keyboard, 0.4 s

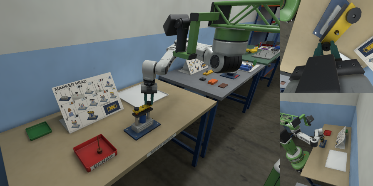R 54 508 880, 0 100 0, -100 0 2, 27. Base. Camera 1484, 0 45 89, 100 0 0

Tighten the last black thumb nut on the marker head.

> e48 x27
